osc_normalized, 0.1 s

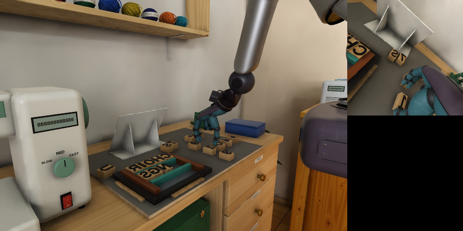R 482 -72 825, 0 -1 -100, 100 -2 0, 52, tips 15 13 124, 24 80 126, 6 80 126, -10 40 66, -21 39 60. Base. Camera 63 521 1062, 69 -70 -20, -72 -70 -1

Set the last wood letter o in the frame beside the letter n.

[-0.003, -0.104, -0.011, 0.000, 0.000, 0.000, -0.08, 0.000, 0.000, 0.000, 0.000, 0.000, 0.000, 0.000, 0.000, 0.000, 0.000, 0.000, 0.000, 0.000, 0.000, 0.000, 0.000, 0.000, 0.000]
